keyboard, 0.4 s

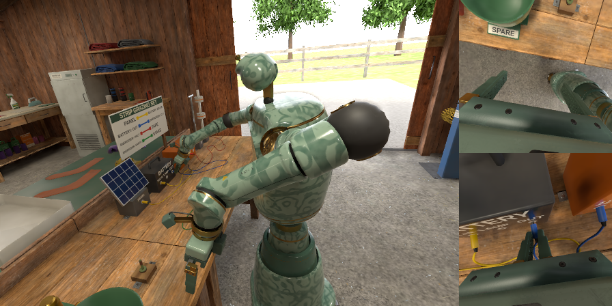R -369 615 1230, -47 87 14, 26 -2 97, 11. L -112 471 415, -23 97 8, 30 -1 95, 110. Base. Camera 669, -4 40 92, 100 9 0

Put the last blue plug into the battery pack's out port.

R> a11 w4 x11
